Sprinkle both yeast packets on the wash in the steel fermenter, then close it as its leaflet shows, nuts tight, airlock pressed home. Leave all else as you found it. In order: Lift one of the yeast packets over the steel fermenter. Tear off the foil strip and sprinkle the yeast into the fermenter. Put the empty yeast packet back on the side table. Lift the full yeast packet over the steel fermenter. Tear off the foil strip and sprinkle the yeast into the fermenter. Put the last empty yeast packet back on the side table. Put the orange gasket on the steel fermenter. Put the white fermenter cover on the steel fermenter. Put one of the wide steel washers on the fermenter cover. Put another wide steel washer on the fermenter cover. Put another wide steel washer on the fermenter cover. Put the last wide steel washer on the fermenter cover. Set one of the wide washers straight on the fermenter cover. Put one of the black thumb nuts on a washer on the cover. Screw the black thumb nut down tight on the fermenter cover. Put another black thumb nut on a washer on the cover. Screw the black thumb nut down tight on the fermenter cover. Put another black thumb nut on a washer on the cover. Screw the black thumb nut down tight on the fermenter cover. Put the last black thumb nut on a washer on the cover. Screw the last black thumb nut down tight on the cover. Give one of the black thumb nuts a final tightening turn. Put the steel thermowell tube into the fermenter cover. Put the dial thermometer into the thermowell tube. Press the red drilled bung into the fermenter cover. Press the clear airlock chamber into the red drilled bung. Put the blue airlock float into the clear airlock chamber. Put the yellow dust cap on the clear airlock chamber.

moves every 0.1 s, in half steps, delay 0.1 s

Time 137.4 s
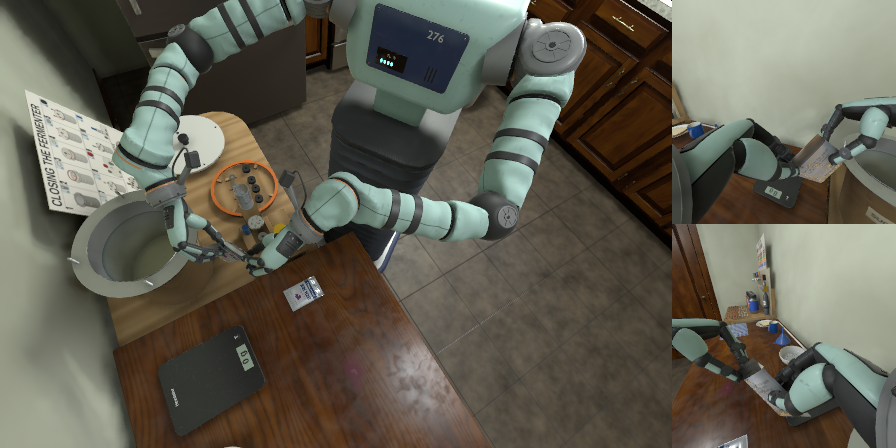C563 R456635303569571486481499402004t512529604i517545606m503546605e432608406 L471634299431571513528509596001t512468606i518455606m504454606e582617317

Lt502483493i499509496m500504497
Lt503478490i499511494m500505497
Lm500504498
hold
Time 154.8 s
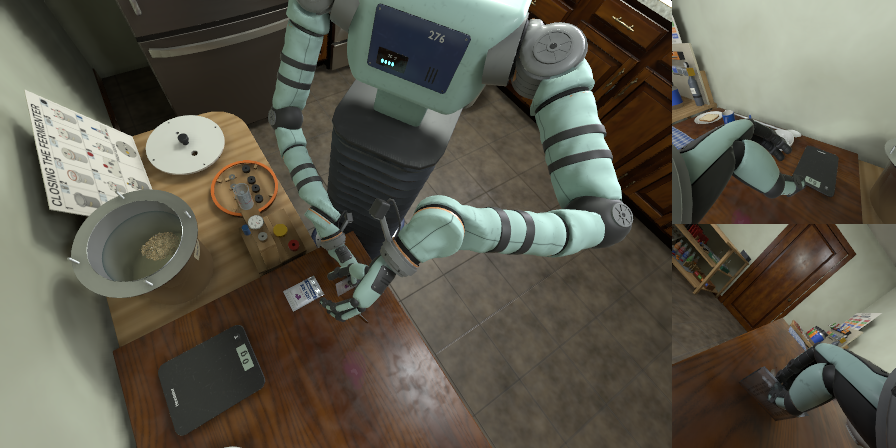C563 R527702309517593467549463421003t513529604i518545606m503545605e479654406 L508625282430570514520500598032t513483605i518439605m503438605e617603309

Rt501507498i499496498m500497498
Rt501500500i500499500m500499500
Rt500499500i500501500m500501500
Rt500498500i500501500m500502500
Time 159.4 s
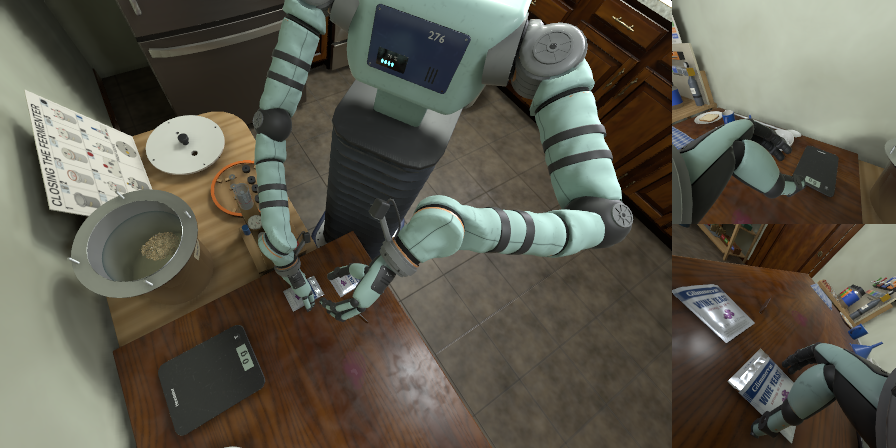C563 R494712301500600500550500414074t513496605i518583605m503582605e473640387 L508625282430570514520500598032t513483605i518439605m503438605e617603309

hold
Rt500502500i500497500m500497500
Rt500505500i500495500m500495500
Ri500495500
Rt500504500i500495500m500495500
Rt500504500i500495500m500495500
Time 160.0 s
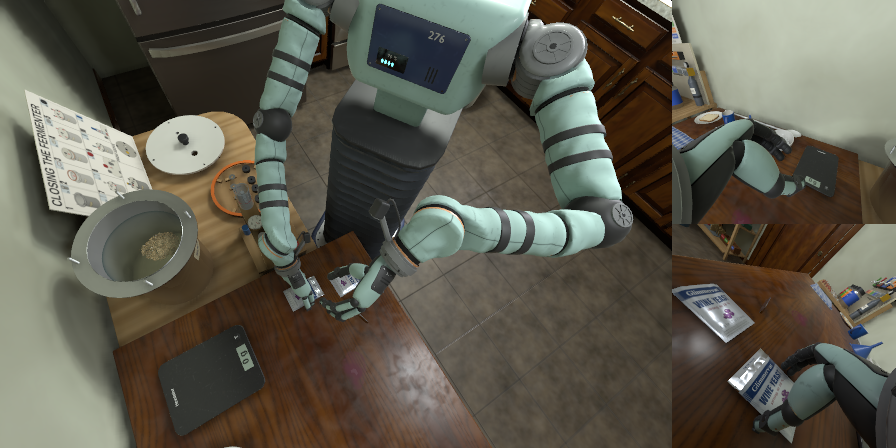C563 R494712301500600500550500414064t513501605i518578605m503578605e473640387 L508625282430570514520500598032t513483605i518439605m503438605e617603309

Rt500504500i500495500m500495500
Rt500504500i500495500m500495500
Rt500501500i500495500m500495500
Rt500501500i500499500m500499500
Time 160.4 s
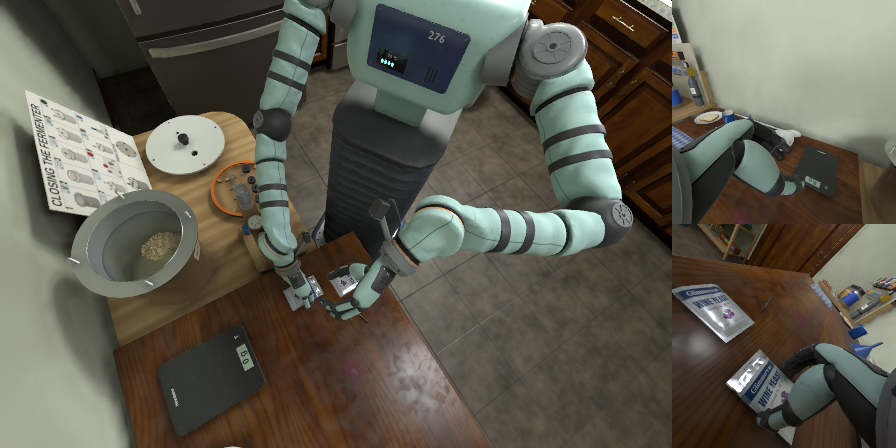C563 R494712301500600500550500414057t513504605i518573605m503573605e473640387 L508625282430570514520500598032t513483605i518439605m503438605e617603309

Rt500506500i500497500m500498500
R500498506500502500500i500497500
R501498514500508500500t500506500
R503500524500512500500t500506500i500496500m500497500
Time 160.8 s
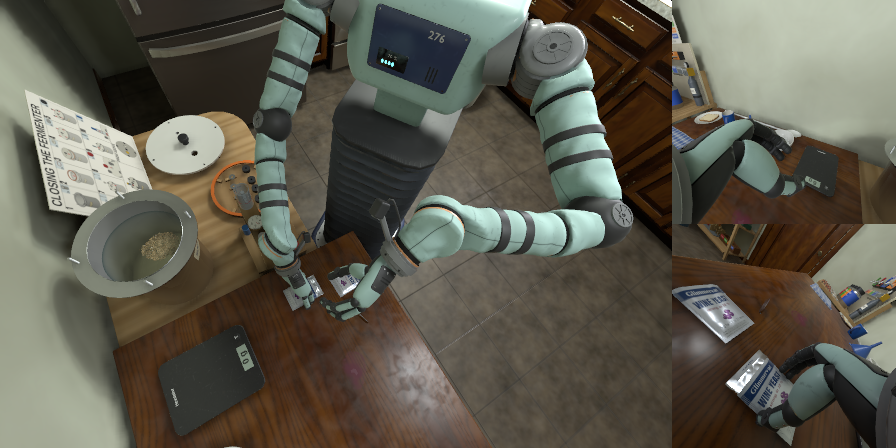C563 R494712301500600500549500413053t512506605i518571605m503572605e472640389 L508625282430570514520500598032t513483605i518439605m503438605e617603309

R506500541500518500500
R512500556500524500500t501505500i500495500
R518500564501524499500
R522500565501520499500
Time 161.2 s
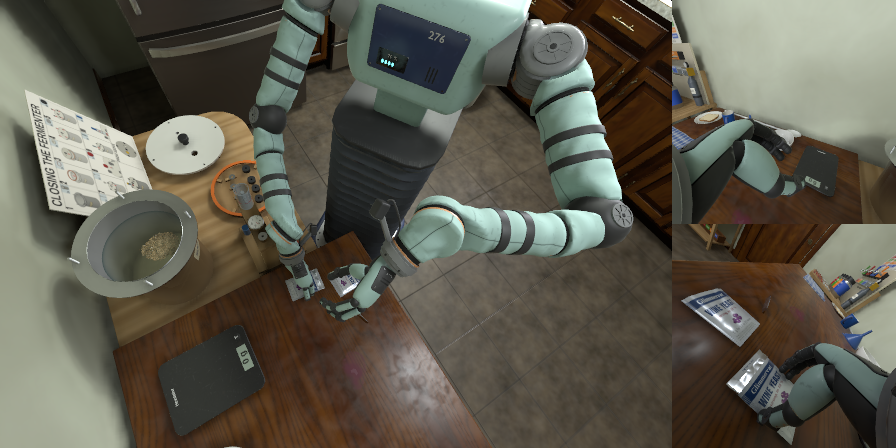C563 R496712310500600500535500407052t512506605i518571605m503571605e468647401 L508625282430570514520500598032t513483605i518439605m503438605e617603309

R528500565501514501500
R533500562
R537500560500498500500
R541500559501492499500
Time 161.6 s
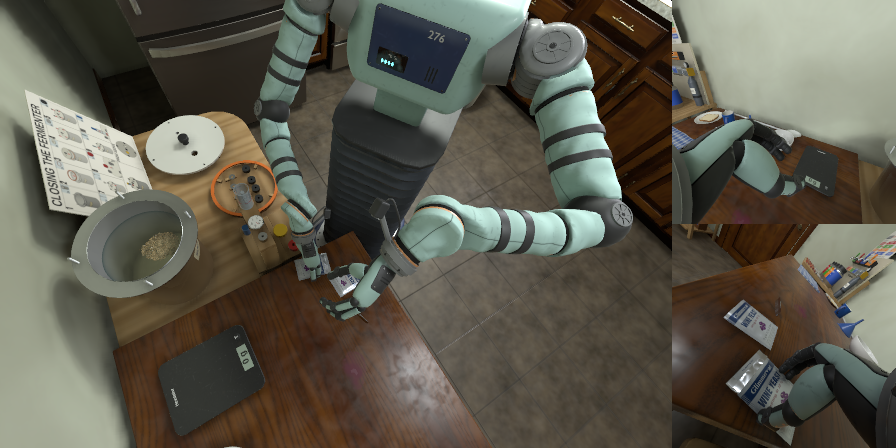C563 R502712324500600500528500404052t513506605i518570605m503571605e470653415 L508625282430570514520500598032t513483605i518439605m503438605e617603309

R544500556501486499500
R544500553500482500500
R547500550500478500500
R546500544501476499500
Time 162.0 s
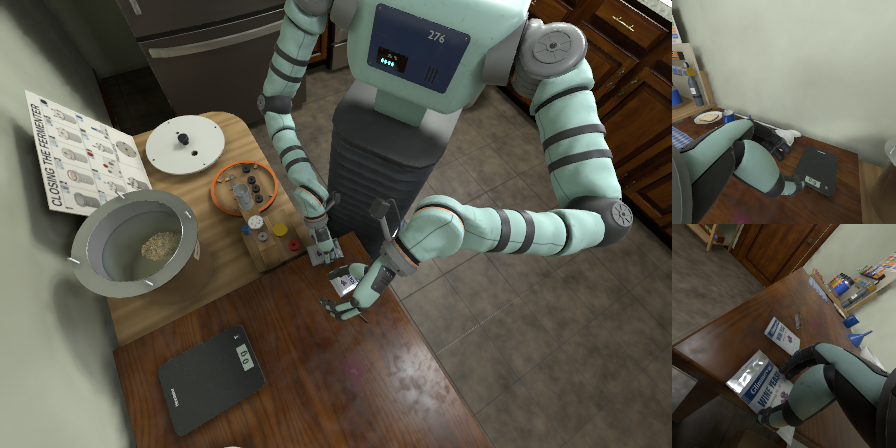C563 R510712334500600499536500407052t513506605i518570605m503571605e470655421 L508625282430570514520500598032t513483605i518439605m503438605e617603309

R536500535501478499500
R524500524503484500500
R513500512
hold
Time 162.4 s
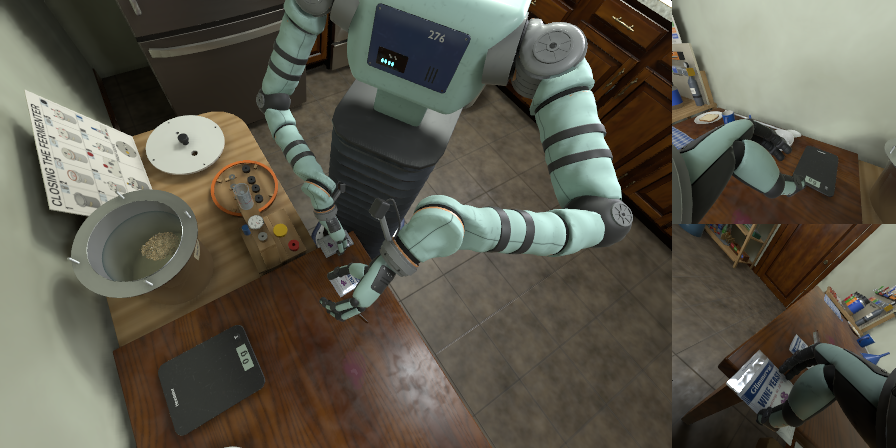C563 R517712341500600500550500413052t513506605i518570605m503571605e469655423 L508625282430570514520500598032t513483605i518439605m503438605e617603309

hold
hold
hold
hold
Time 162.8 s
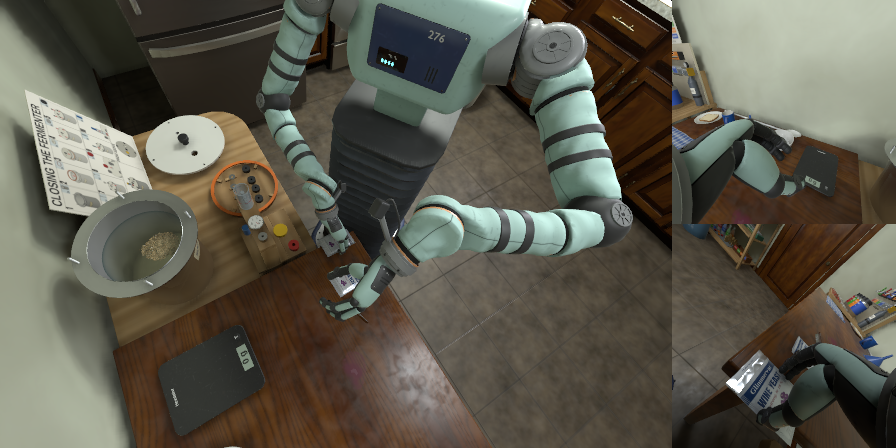C563 R518712341500600500550500414052t513506605i518570605m503570605e469655423 L508625282430570514520500598032t513483605i518439605m503438605e617603309

R500498503t500504500i500498500
R500496503t500501500i500499500m500499500
Rt500499500i500501500m500501500
R500496503499500499500t500498500i500502500m500502500
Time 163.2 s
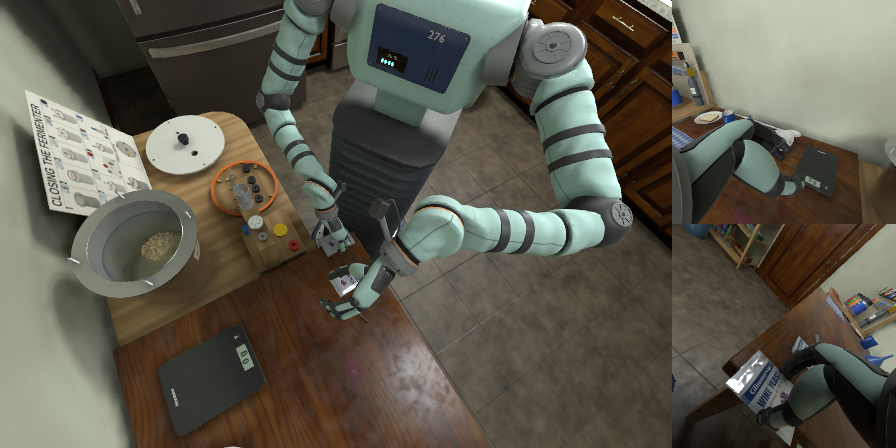C563 R518711341500600501550501414052t513506605i518570605m503570605e468655423 L508625282430570514520500598032t513483605i518439605m503438605e617603309

R499498504494500497500t500498500i500503500m500503500
R499498507488500495500t500497500i500503500m500503500
R498498509484500491500t500494500i500508500m500508500
R495498512479500487500t500495500
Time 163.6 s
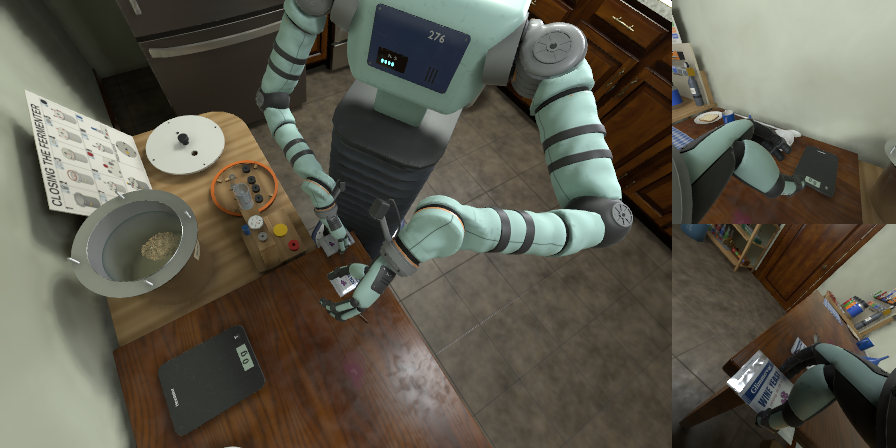C563 R518712342502600496550496414057t513504605i518573605m503573605e468655425 L508625282430570514520500598032t513483605i518439605m503438605e617603309

R492500515474500484500t500497500
R494502516469500483500
R495500512468500482500
R498500509471500482500
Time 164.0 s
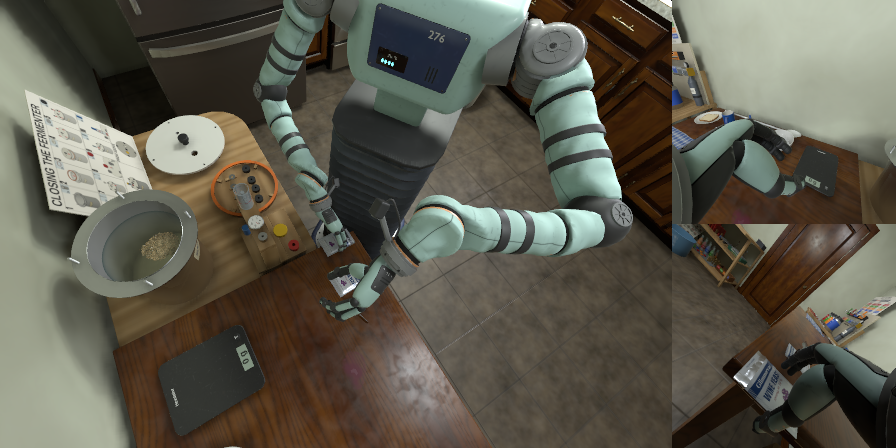C563 R517712344514596475548471417068t513499605i518580605m503580605e465654435 L508625282430570514520500598032t513483605i518439605m503438605e617603309

R499500507471500482500
R497500506468500482500
R497500506468500482500
R497500506471500482500
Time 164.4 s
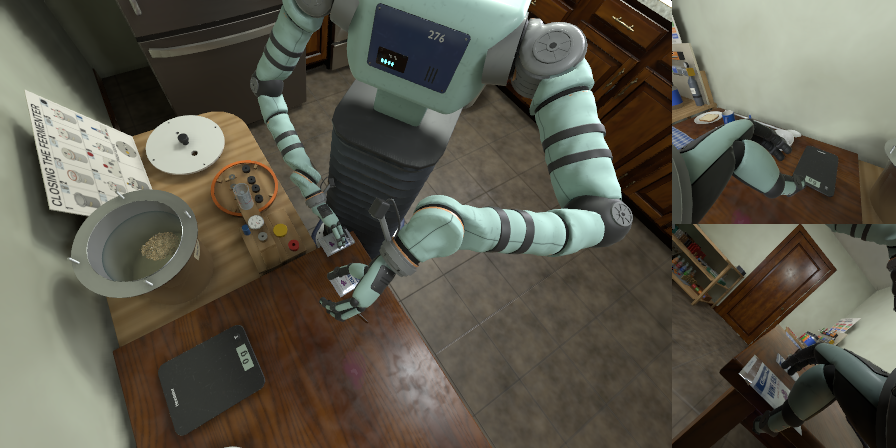C563 R516712344525586456544449426068t513499605i518580605m503580605e463653437 L508625282430570514520500598032t513483605i518439605m503438605e617603309

R497500506471500482500
R499500504469500483500
R500498506472500483500
R500498506478500486500
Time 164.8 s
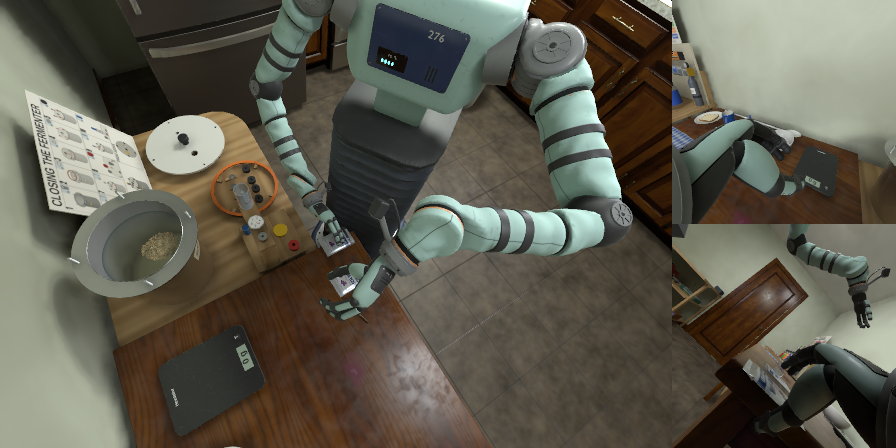C563 R516712345536570438536429439068t513499605i518580605m503580605e463653435 L508625282430570514520500598032t513483605i518439605m503438605e617603309

R500498503482500490500
R500498503487500494500
hold
hold
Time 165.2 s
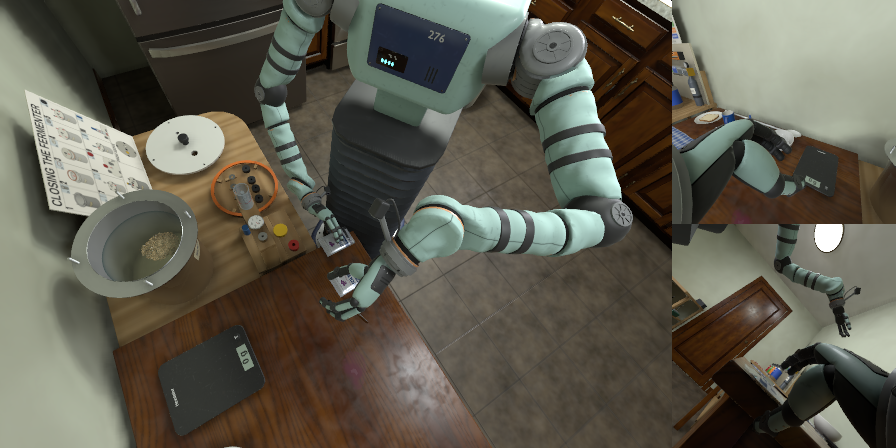C563 R516712345541557429529418451068t513499605i518580605m503580605e466655432 L508625282430570514520500598032t513483605i518439605m503438605e617603309

hold
hold
R500498500
hold
R500498500
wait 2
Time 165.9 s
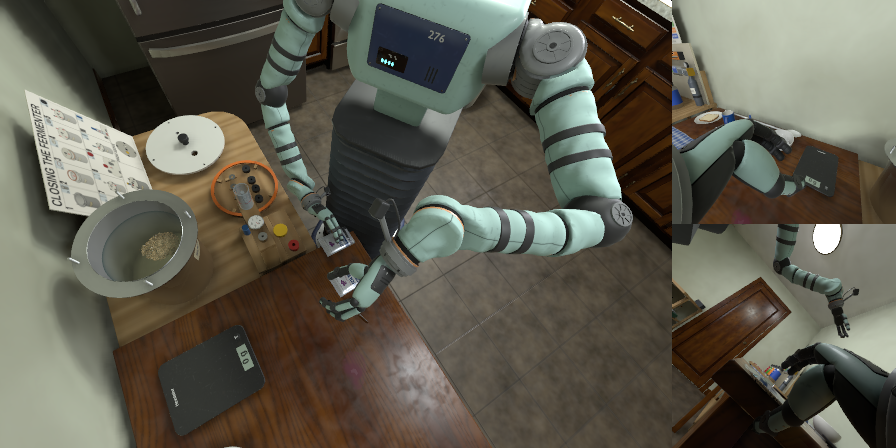C563 R516712345541557429529418451068t513499605i518580605m503580605e466655432 L508625282430570514520500598032t513483605i518439605m503438605e617603309

Rt500502500i500498500m500497500
Rt500505500i500496500m500495500
Ri500496500
Rt500504500i500496500m500495500
Rt500504500i500496500m500495500
Rt500504500i500496500m500495500
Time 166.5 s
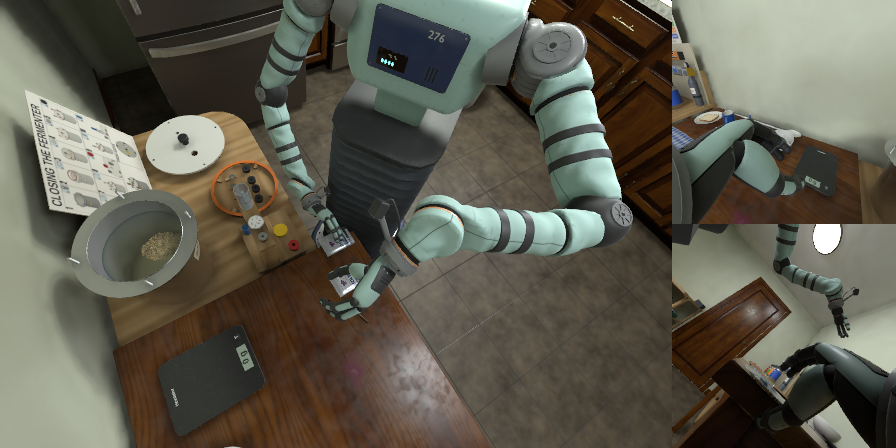C563 R516712345541557429529418450059t513503605i518575605m503575605e466655432 L508625282430570514520500598032t513483605i518439605m503438605e617603309

Rt500504500i500496500m500495500
Rt500504500i500495500m500495500
Rt500504500i500495500m500495500
Rt500504500i500495500m500495500
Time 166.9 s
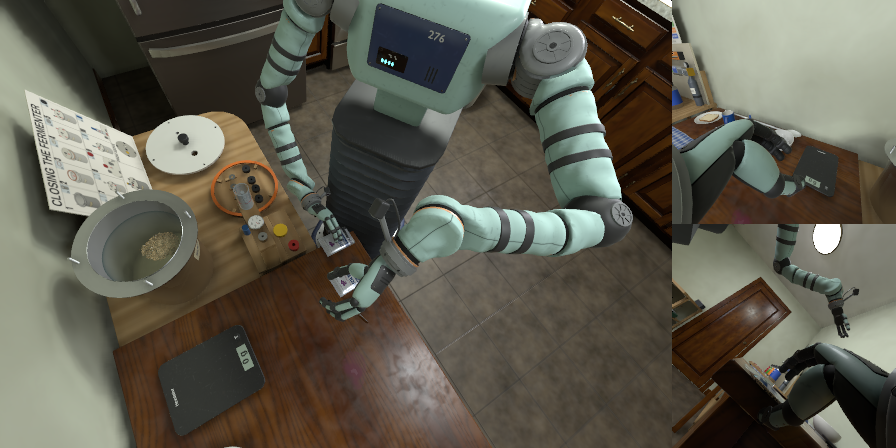C563 R516712345541557429529418450049t513508605i518570605m503569605e466655432 L508625282430570514520500598032t513483605i518439605m503438605e617603309

Rt500504500i500495500m500495500
Rt500504500i500495500m500495500
Rt500504500i500495500m500495500
Rt500504500i500495500m500495500
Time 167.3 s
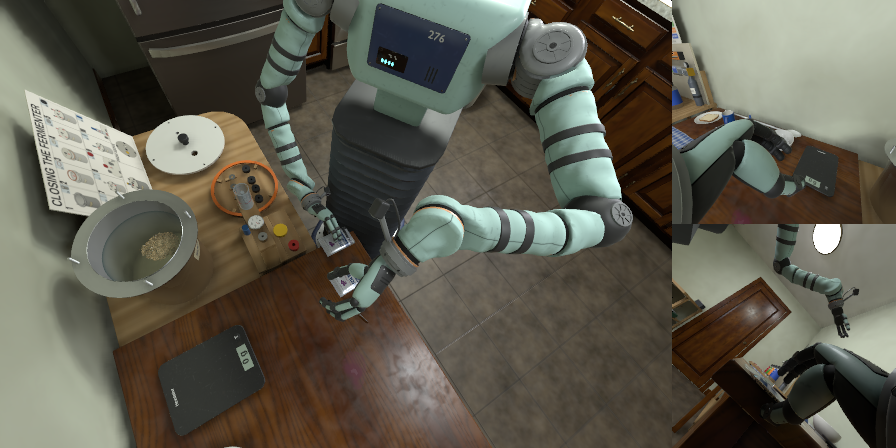C563 R516712345541557429529418450038t513512605i518564605m503563605e466655432 L508625282430570514520500598032t513483605i518439605m503438605e617603309

Rt500504500i500494500m500494500
Rt500505500i500494500m500494500
Rt500505500i500494500m500494500
Rt500505500i500494500m500494500
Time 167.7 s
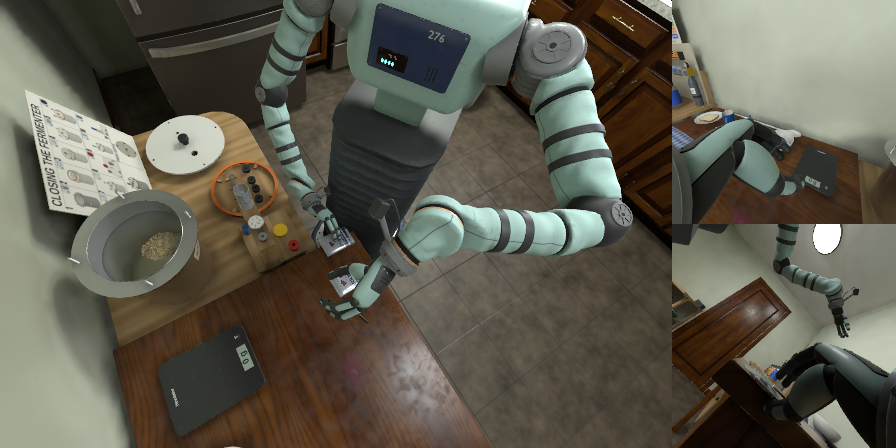C563 R516712345541557429529418450027t513517605i518557606m503556606e466655432 L508625282430570514520500598032t513483605i518439605m503438605e617603309

Rt500505500i500494500m500494500
Rt500505500i500494500m500494500
Rt500505500i500494500m500494500
Rt500505500i500494500m500494500
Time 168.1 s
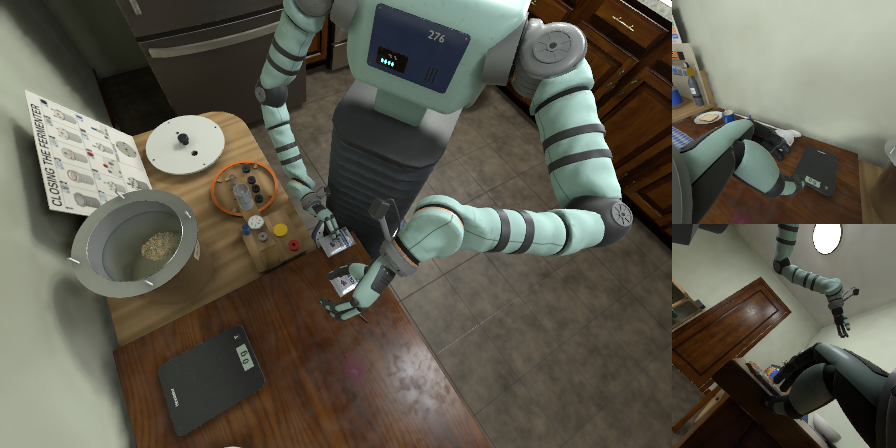C563 R516712345541557429529418450014t513523605i518550606m503549606e466655432 L508625282430570514520500598032t513483605i518439605m503438605e617603309

Rt500501500i500493500m500499500
Rt500505499i500497499m500497498
Rt501510497i500495497m501496497
Rt501516495i499493496m501494497
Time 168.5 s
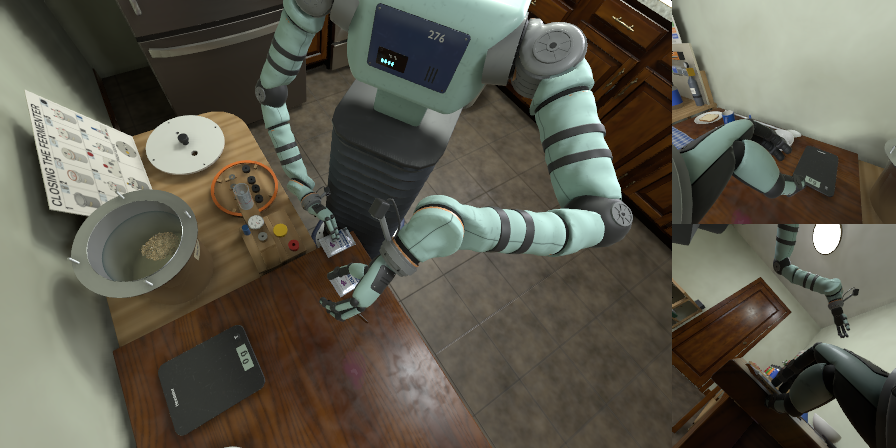C563 R516712345541557429529418451010t513523605i518546606m503547606e466655432 L508625283430570514520500598032t513483605i518439605m503438605e617603309

Rt501516495i499492496
Rt501514496m500493497
Rt501513496
hold
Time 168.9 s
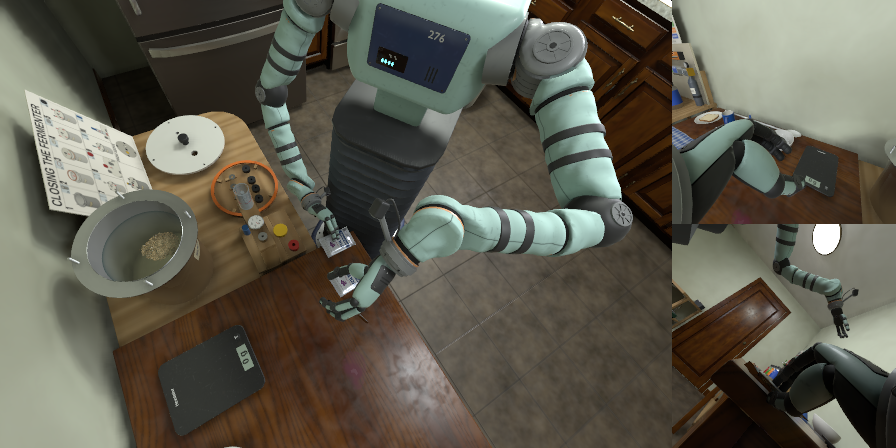C563 R516712345541557429529418451007t513527604i517546605m504547606e466655432 L508625282430570514520500598032t513483605i518439605m503438605e617603309

Rt501512496
hold
hold
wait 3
R501490499
